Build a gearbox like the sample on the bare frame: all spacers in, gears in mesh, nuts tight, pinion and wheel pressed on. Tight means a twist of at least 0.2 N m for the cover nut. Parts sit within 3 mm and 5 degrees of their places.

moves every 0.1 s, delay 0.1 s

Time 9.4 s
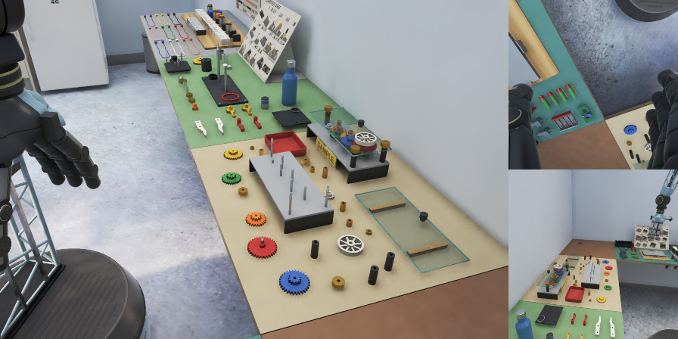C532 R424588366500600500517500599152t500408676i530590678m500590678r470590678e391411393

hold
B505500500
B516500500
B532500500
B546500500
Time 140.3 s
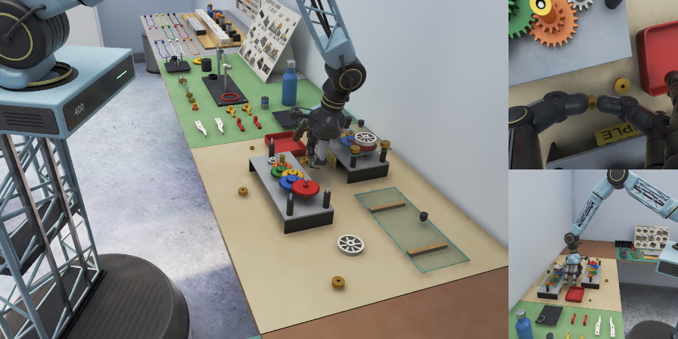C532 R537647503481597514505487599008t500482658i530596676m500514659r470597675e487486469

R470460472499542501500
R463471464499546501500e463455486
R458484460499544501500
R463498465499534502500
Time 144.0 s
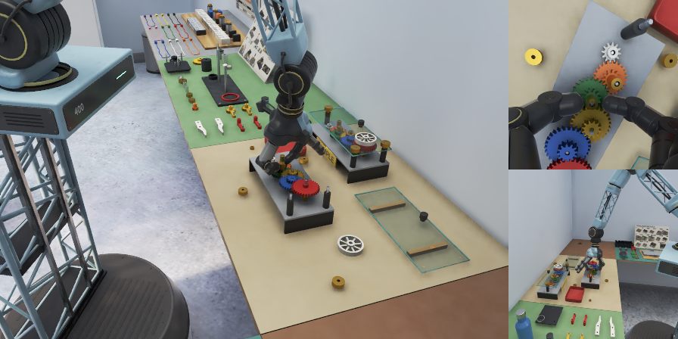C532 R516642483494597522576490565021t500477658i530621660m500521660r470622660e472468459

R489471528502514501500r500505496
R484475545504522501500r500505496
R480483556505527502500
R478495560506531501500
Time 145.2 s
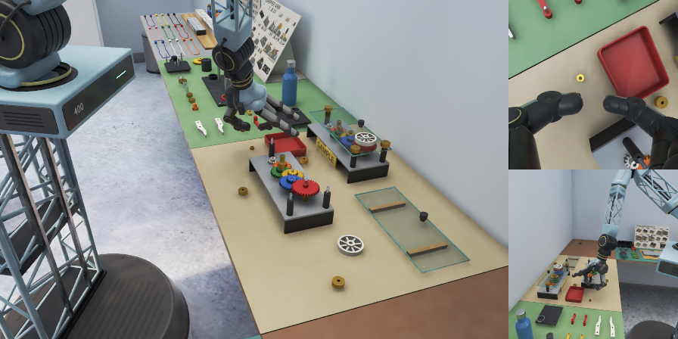C532 R498644534521593530595488471023t500475658i530624657m500522660r470625657e483481457

R497526508502506498500e522535501
R499515502501502499500
R500506500
hold
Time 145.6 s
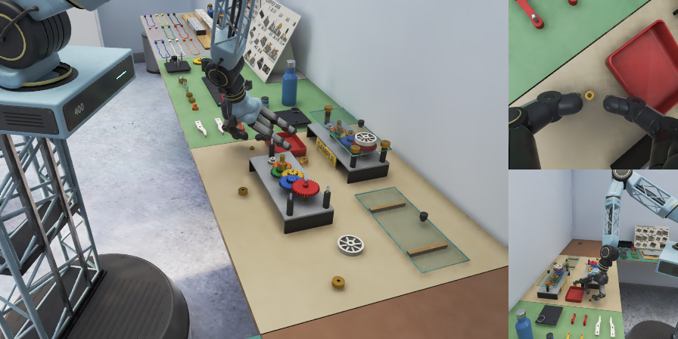C532 R497653537525592530592487462023t500475658i530624657m500522660r470625657e489490458

hold
R501507500
R501513500
R500517500
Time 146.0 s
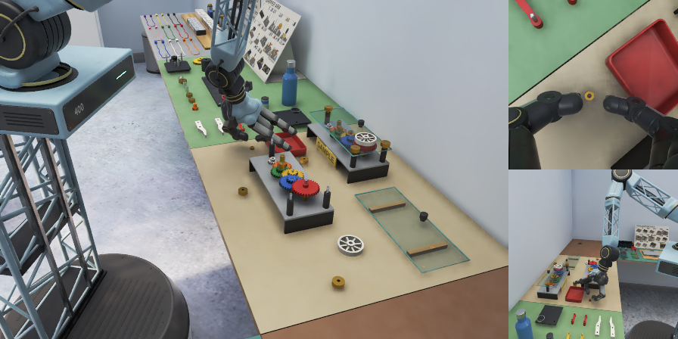C532 R497655537526592531592487462023t500475658i530624657m500522660r470625657e490493457

R500515500t500502500m500498500
R500511500t500505500m500495500
R500507500t500505500
Rt500504500m500495500
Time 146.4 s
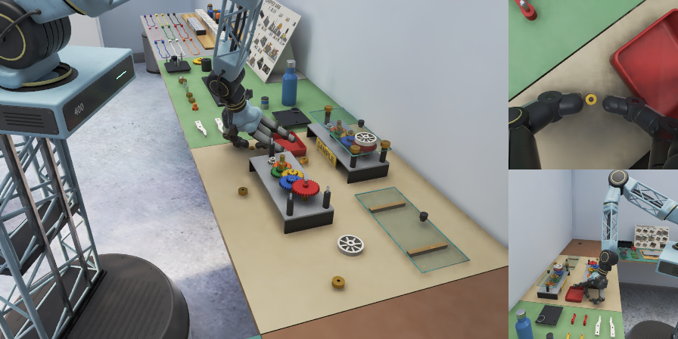C532 R497660537525592531592487462018t500478658i530624657m500519660r470625657e493498457

Rt500503501m500495500
Rm500495500
Rt500503501m500495500
Rt500503500m500495500
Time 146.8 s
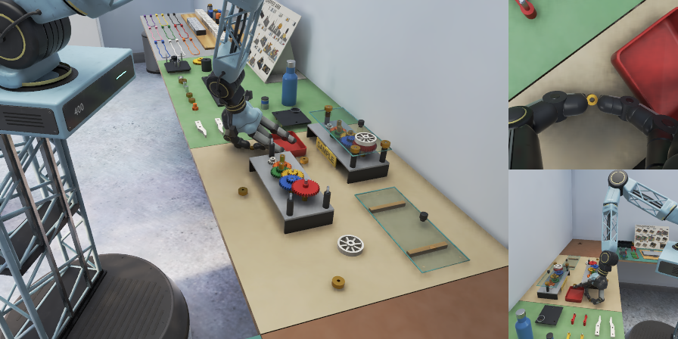C532 R497660537525592531592487462008t500482658i530624657m500513660r470625657e493498457

Rt500504500m500499500
Rt500500499m500497498
Rt500502498i500496503m500495496r500496503
Ri500493506m500494497r500493506
R500497500t500503499i500492506m500494497r500493506
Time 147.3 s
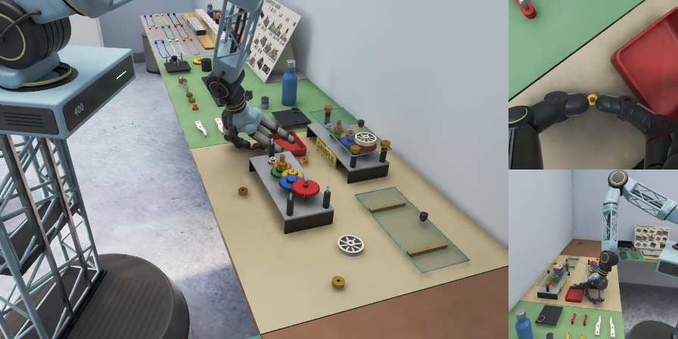C532 R497660537525592531592487462007t500482657i530622660m500512660r470622659e493498457

R500491500i500492506m500493497r500492506
R501482498i500492506m500494498r500492506
R503472494500499500500t500502499i500492505m500496499r500492506
R505464486500498500500m500497499r500494504
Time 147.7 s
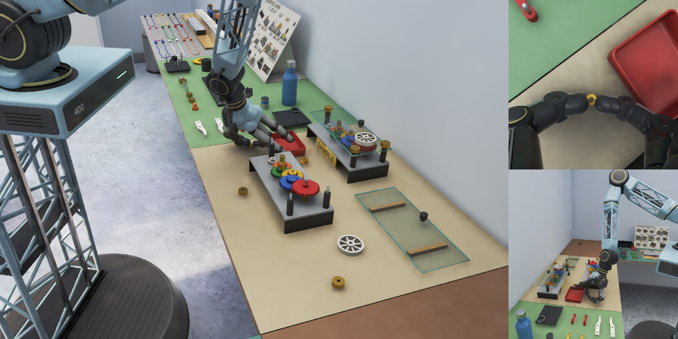C532 R497656536526592531592487462006t500482658i530612667m500512660r470613666e489491457

R509459477500497500500i500497501m500497498r500497502
R515458465500496500500i500501500r500501499
R519460454501494500500r500500499
R523466444501493500500i500499501m500496498r500499501
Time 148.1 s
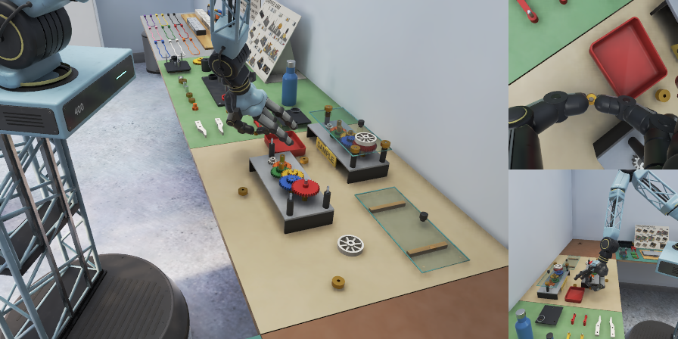C532 R502639526525592532593486467006t500482658i530609669m500512660r470610668e473471450

R525474438500493501500t500503498m500495497r500495503
R527483435500493501500i500497502r500493504
R528491435500494500500t500504498i500495503m500494497r500495503
R528500433500494500500i500494503r500494503
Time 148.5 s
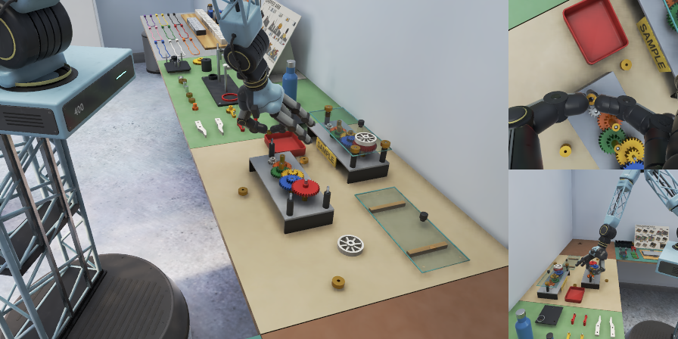C532 R512630501521591535596487476006t500482658i530607670m500512660r470604672e461463436

R527508436500495500500r500494503
R522515448500496500500i500495502
R514520465i500494503r500495502
R507517482500499500500
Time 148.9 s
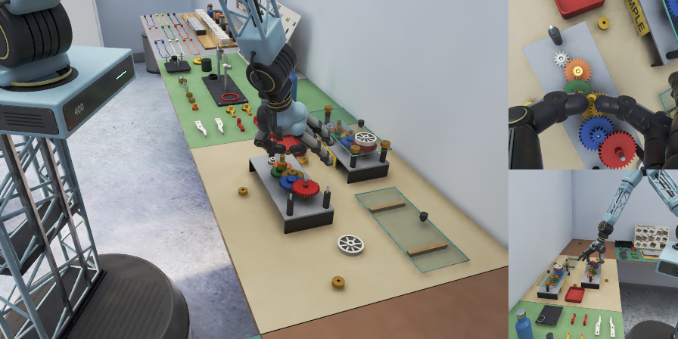C532 R522633478519591536598487483006t500482658i530600674m500512660r470598675e462470423

hold
Rt500503499i500500499m500496498r500501500
Rt500502499i500506497m500497499r500506497
R500500500i500510495r500509495
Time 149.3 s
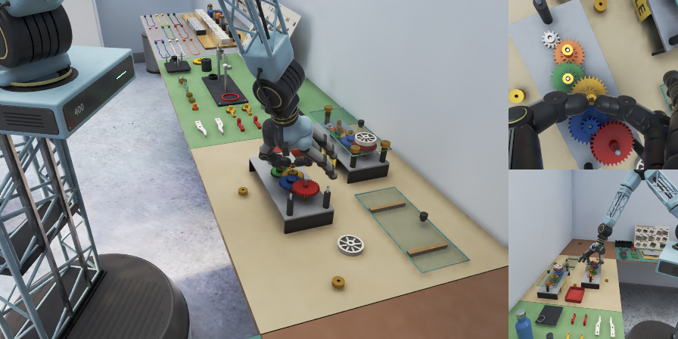C532 R523636475518591536598487483006t500482658i530596675m500512660r470597675e463472421

R500500500500500501500i500510495m500497498r500510495
R501500500500500507500i500507496r500508496
R503500500499500513500
R503503501499500511500i500503498r500502498
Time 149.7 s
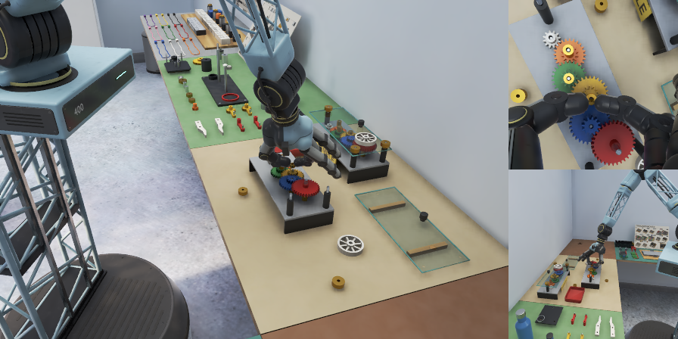C532 R523637475513592537598493483006t500482658i530607670m500512660r470608670e465471428

R501507501
R499508499i500501500r500500499
R500507500i500501500r500501500
R500505501r500501500
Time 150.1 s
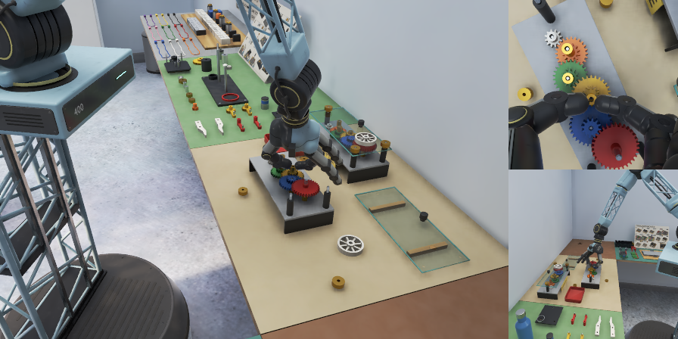C532 R523639475507593536599500483006t500482658i530610669m500512660r470608668e469473431

R500505500i500500499
Ri500501499
Ri500501499
Rr500501500
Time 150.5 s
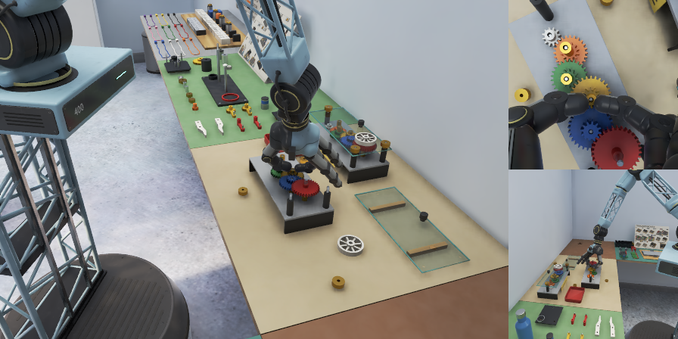C532 R523641475506593536599500483006t500482658i530610668m500511660r470610668e469474430

hold
hold
Rt500501499m500499499r500499500
Rt500500499m500499500
Rt500499500m500501500
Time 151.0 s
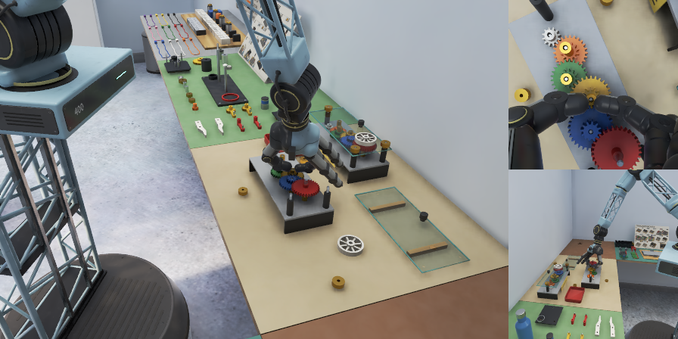C532 R523641475507593536599499483006t500482658i530610668m500511660r470610669e469474430

R500499500
Rt500498500m500502500
Rt500496500i500506496m500506500r500507495
Rt500494500i500510493m500509500r500510493
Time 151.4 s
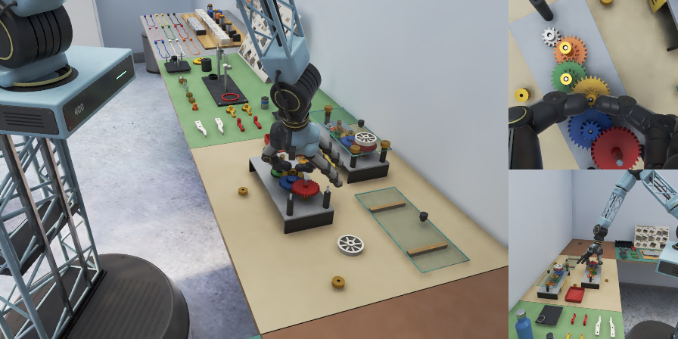C532 R524640475507593536599499483008t500481658i530610668m500513660r470610668e469473430

Rt500496500i500511492r500511492
Ri500508493r500508494
Ri500505496r500505496
Ri500503497
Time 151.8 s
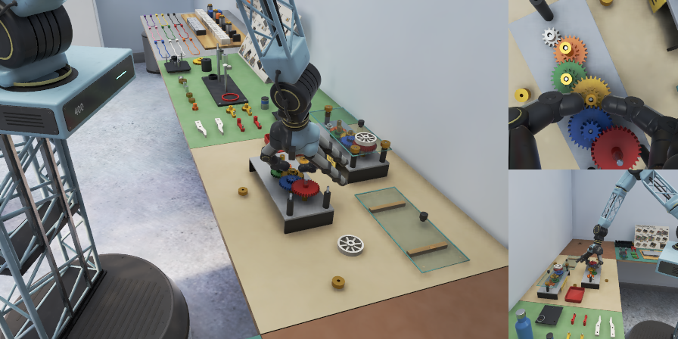C532 R524640475507593536599499483021t500477657i530621660m500521660r470623658e469473430

R503497499r500501499
R508492497499499500500
R521489492497497500500t500497500i500504496m500503500
R537490486496494500500t500494500m500507500r500502498
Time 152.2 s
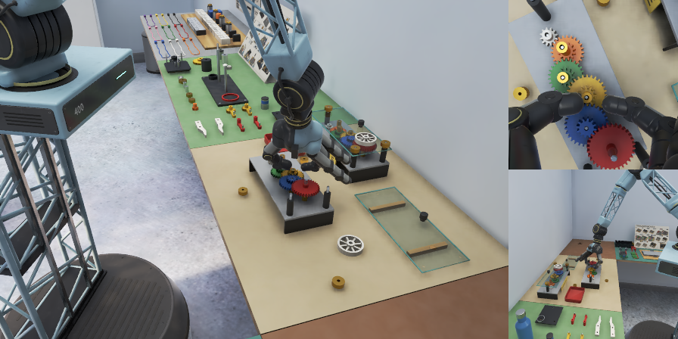C532 R527638473506594534599499485022t500476658i530622660m500521660r470623659e469472433

R551494481494492500500t500493500m500507500
R558497478492490500500i500503497
R560499478491489499500
R561500478490489499500
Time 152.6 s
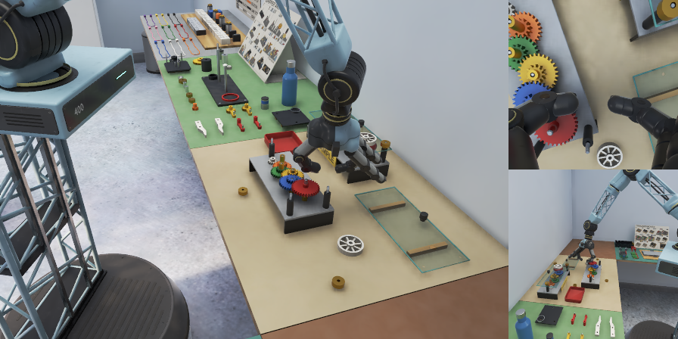C532 R549636465502597526600498498035t500470657i530621660m500528660r470623659e477478442

R560502477490489498500
R561504478490488497500i500503497
R560507478490488497500
R560510478490488496500
